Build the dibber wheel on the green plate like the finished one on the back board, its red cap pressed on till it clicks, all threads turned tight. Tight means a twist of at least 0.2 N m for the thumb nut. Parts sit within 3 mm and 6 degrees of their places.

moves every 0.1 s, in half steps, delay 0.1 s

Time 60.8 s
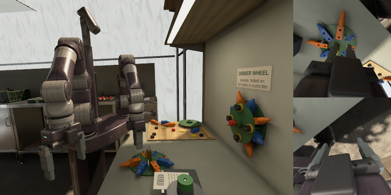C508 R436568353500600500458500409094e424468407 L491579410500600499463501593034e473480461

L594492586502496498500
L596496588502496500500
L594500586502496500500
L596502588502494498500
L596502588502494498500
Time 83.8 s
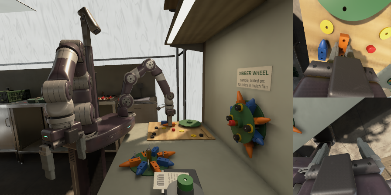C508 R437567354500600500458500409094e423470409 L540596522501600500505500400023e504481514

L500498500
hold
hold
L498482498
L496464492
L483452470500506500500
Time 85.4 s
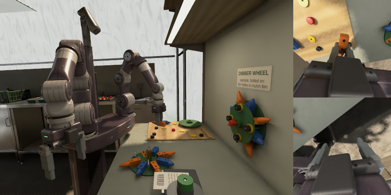C508 R436567353500600500458500409094e423470409 L516577473502600502442502419023e476467495

L441498385498554504500
L441502383498548502500
L441506385496544502500
L445514395496534502500
L454522413498524502500
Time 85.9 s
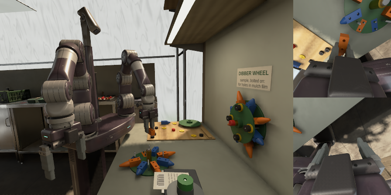C508 R436568353500600500458500409094e423470409 L500577442501600501411502455023e474470482

L468536441498514502500
L483548470
L494550490
L498544500
L500526502
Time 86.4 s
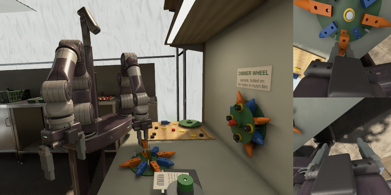C508 R436568353500600500458500409094e423470409 L493588428500600501406501465023e475477468

hold
hold
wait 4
L502498504
hold
hold
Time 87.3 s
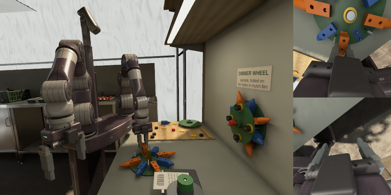C508 R436568353500600500458500409094e423470409 L493591428500600500406500465023e476478466

hold
L498504500
L498508500
L498512500
L500514502
L500516502
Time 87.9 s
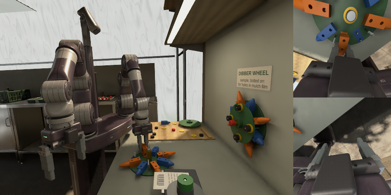C508 R436568353500600500458500409094e423470409 L493593428500600500406500465023e477479465

L500516502
L500512502
L500508502
hold
hold
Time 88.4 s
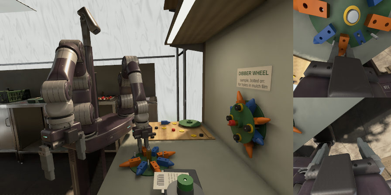C508 R436568353500600500458500409094e423470409 L493597428500600500406500465023e477481463

L500500502500500500510
L500500502500500500508
hold
hold
L500496502
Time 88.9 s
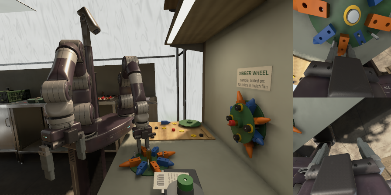C508 R436568353500600500458500409094e423470409 L493597428500600500406500465031e478482463

L500478502
L500460502
L498442502
L500434508
L511446528500496500500
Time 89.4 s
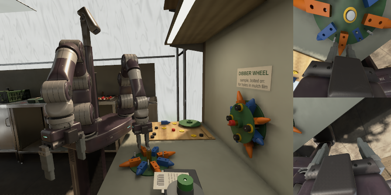C508 R436568353500600500458500409094e423470409 L493589428501600500406500465031e476477467

L521464553500490500503
L534478583500482500500
L543484605500474500500
L545490617502466500500
L545496619502460500500
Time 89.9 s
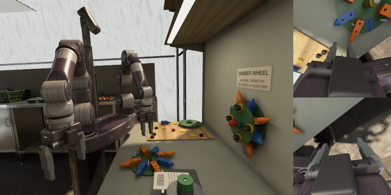C508 R436568353500600500458501409094e423470409 L500579445500600499412500453034e474470483

L545498619502456500500
L545500617502456500500
L545504617504454498500
L545504619504452498500
L547506619504452500500
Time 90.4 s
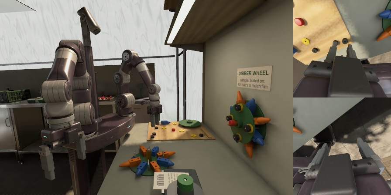C508 R436568353500600500458500409094e423470409 L512579477500600499437499422034e474467497

L547508619504452500500
L547510619504454498500
L545510619504458498500
L545514619504462500500
L545518617504464500500
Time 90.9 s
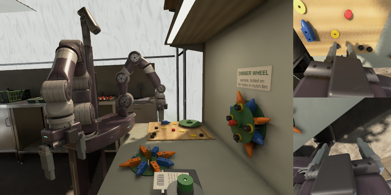C508 R436568353500600500458500409094e423470409 L524581509500600499476499403034e482469506

L543524609504472498500
L537528597504480498500
L524526567504488500500
L513524538
L506514516
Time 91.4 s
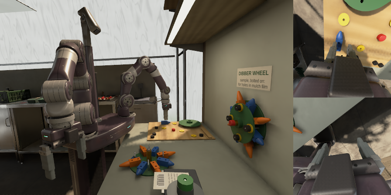C508 R437567354500600500458500409094e423470409 L534587534500600499498499400034e495476518

hold
L500500502
hold
hold
hold
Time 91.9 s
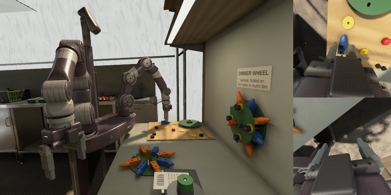C508 R437567354500600500458500409094e423470409 L535590537500600501499501400034e497477520

L498498498
hold
hold
hold
L498508498
L498518498
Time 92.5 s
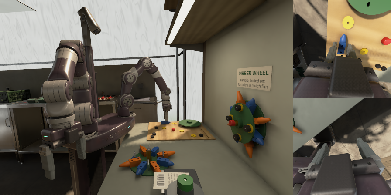C508 R436567354500600500458500409094e423470409 L535590537500600501499501400034e497477520

L498524500
L498524500
L500518500
L500508500
hold
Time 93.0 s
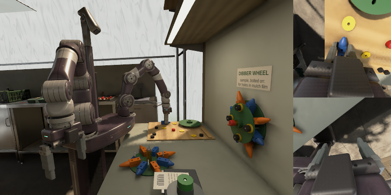C508 R437567354500600500458500409094e423470409 L535595537500600501499501400034e500480521

L498500500
L500500500500500500465
hold
hold
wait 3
L498484496
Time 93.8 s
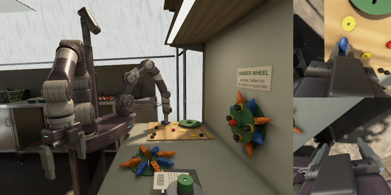C508 R437567354500600500458500409094e423470409 L535596537500600501499501400023e501480521

L494468490500502498500
L483464464500516500500
L470468437500532500500
L460472411498554500500
L451476395498574502500
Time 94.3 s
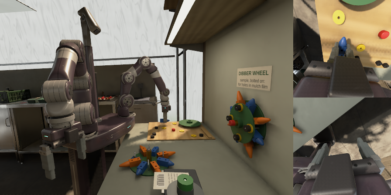C508 R437567354500600500458500409094e423470409 L532589529501600501487501401023e494475515

L449480393498584502500
L453486401498586502500
L456490407496586502500
L458492413496586502500
L462492417498588502500
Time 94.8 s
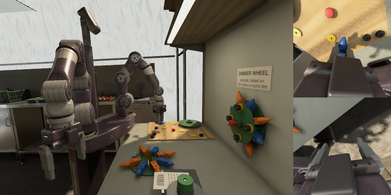C508 R436568353500600500458500409094e423470409 L519585502501600501422502438023e481469503

L462492417498588502500
L462494419496588502500
L464496421496588502500
L464496421498588502500
L462496421498588502500
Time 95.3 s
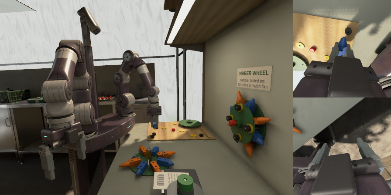C508 R436568353500600500458500409094e423470409 L509583479501600501401501516023e475468497

L462498419498588502500
L462498419498588502500
L462498417496588502500
L460500413496588502500
L458500407498588502500
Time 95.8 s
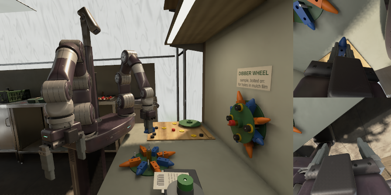C508 R436568353500600500458500409094e423470409 L499582457501600501446500584023e473469488

L456500403498586502500
L453504395498584502500
L449508391498580502500
L451520399498562502500
L460530415496540502500
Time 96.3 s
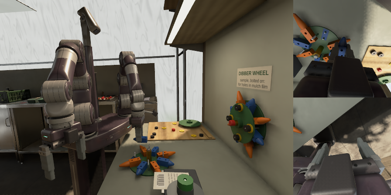C508 R436568353500600500458500409094e423470409 L487583430501600501523499597023e471474472

L477534447496520502500
L489532478
L496520494
hold
L500498502500500500500
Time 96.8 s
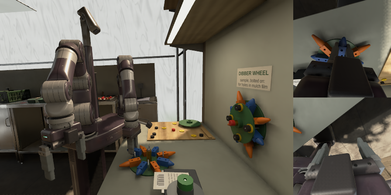C508 R436568353500600500458500409094e423470409 L481591417500600500541500591023e470481460

L500498502
hold
L502504502
L502506502
L500508502
L500512502
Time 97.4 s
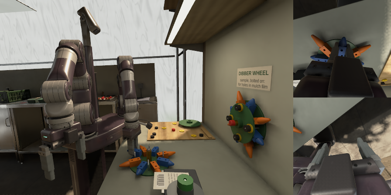C508 R436568353500600500458500409094e423470409 L481592417500600500541500591023e470481460

L500514502
L500516502
L500514502
L500508502
L500502502
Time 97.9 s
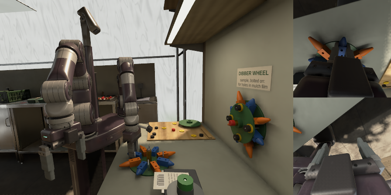C508 R436568353500600500458500409094e423470409 L481596417500600500541500591023e471483457

hold
hold
L500500502500502500510
L500500502500502500508
hold
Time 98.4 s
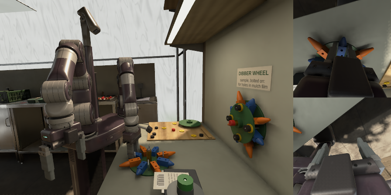C508 R436568353500600500458500409094e423470409 L481596417500600500542500591033e471484457

hold
L500488502
L500470502
L500450504
L500436504
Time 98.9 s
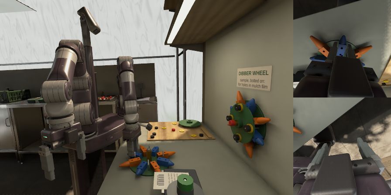C508 R436568353500600500458500409094e423470409 L481594417500600500542500591031e471482459

L512442516500496500500
L531460535500490500500
L551474557500482500522
L570482578502472500500
L580486590502462500500
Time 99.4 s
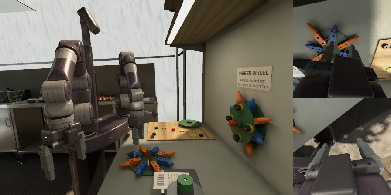C508 R436568353500600500458500409094e423470409 L489580426500600499532501595053e472474470

L584492594502454500500
L584496596502450500500
L586498596502446498500
L584500596502444498500
L584502596502440498500
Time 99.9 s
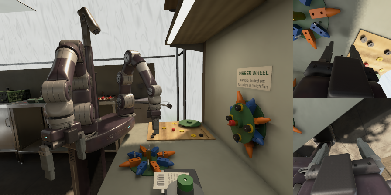C508 R436568353500600500458500409094e423470409 L512579451500600499487501599053e479471484

L586502596504438498500
L586502596504438498500
L586504596502436498500
L584506594502436498500
L584506596504438498500
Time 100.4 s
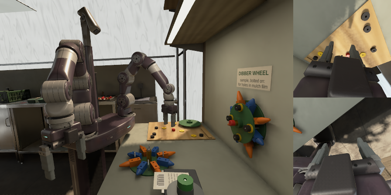C508 R436568353500600500458500409094e423470409 L533579475500600499438501579053e489472493

L584506596504440500500
L584506596502444498500
L584508596502446498500
L584512596502450498500
L584514596502454498500
